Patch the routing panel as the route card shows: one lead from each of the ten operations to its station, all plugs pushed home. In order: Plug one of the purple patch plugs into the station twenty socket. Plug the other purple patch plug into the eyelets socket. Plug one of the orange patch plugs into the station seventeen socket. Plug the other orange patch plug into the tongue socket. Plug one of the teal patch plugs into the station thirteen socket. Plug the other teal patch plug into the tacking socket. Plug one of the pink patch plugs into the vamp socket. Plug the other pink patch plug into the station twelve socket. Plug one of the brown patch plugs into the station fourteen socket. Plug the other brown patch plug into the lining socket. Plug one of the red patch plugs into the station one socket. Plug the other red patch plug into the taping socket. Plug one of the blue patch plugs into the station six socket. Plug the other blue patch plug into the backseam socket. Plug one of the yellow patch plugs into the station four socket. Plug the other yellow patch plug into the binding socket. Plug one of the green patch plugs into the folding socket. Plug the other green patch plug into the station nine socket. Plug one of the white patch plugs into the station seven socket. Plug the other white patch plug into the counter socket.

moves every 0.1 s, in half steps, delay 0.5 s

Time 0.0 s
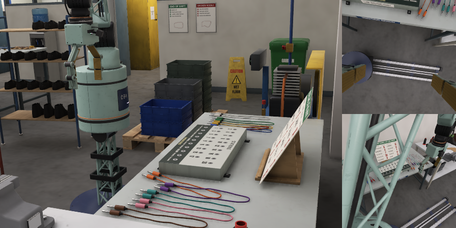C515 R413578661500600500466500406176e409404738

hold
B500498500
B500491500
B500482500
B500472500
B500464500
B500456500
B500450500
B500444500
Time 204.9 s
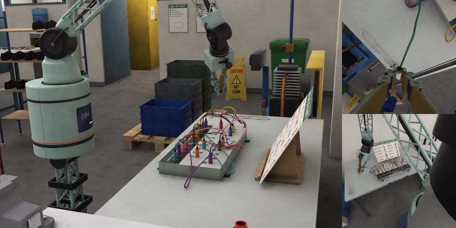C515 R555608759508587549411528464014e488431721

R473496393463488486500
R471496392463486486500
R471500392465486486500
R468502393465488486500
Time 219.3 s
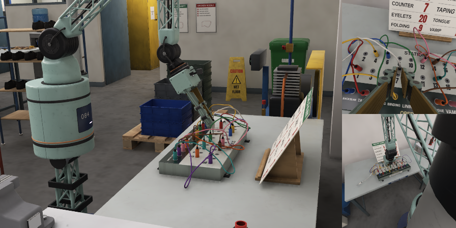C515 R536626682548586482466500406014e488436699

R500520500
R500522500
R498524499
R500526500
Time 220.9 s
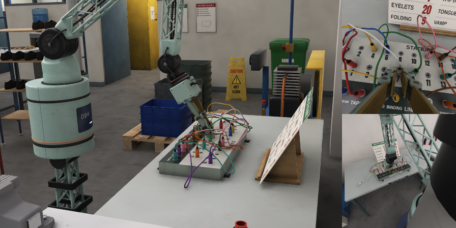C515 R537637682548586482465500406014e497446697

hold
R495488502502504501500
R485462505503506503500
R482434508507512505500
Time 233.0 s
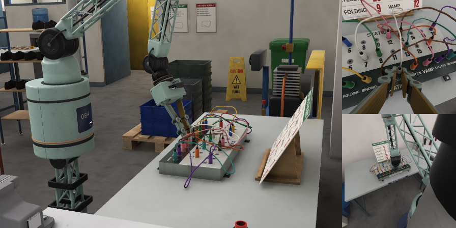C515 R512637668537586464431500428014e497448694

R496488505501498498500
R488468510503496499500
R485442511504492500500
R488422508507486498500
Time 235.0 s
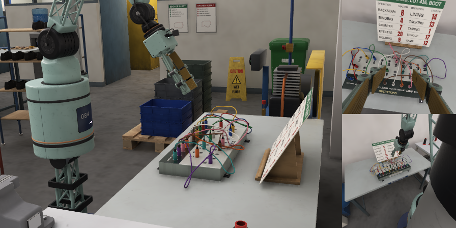C515 R514582661551584482466500406087e439400694

hold
hold
hold
hold
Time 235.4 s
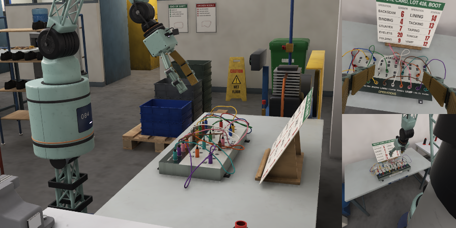C515 R514582661551584482466500406140e438399694

hold
hold
hold
hold
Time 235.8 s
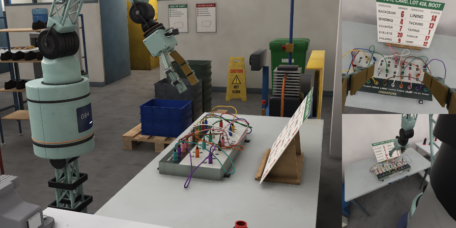C515 R514582661551584482466500406140e438399694

hold
hold
hold
hold
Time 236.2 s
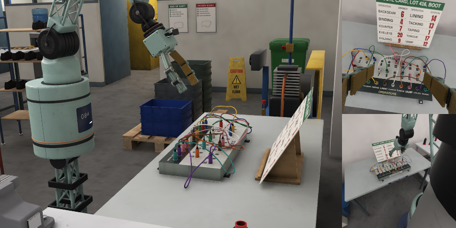C515 R514582661551584482466500406140e438399694

done
